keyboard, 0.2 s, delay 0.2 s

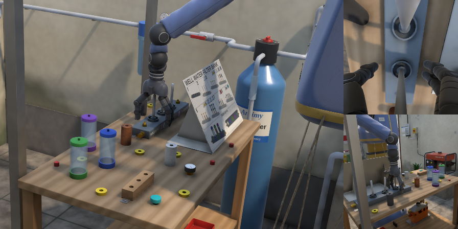R -18 758 1962, -1 100 0, 91 1 -41, 115, tips 0 -70 177, 15 68 178, -15 68 178. Base. Camera 798, 3 35 94, 100 -8 0

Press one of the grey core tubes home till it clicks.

-
